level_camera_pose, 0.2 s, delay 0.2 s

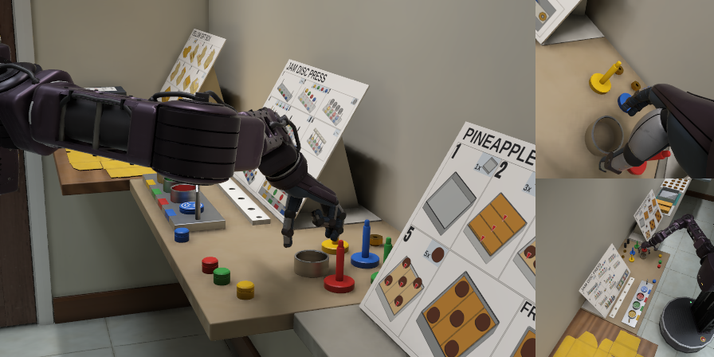R 73 403 1095, 0 100 0, 88 0 48, 67, tips 12 -1 105, 20 79 105, 5 79 105, -9 34 55, -18 33 50. Base. Camera 463, 0 27 96, 100 -1 0
R518601524500600500588500548067t500500500i500500500m500500500r500500500l500500500 B500500500

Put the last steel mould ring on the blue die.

R519607524500600500588500548068i500501500r500500499
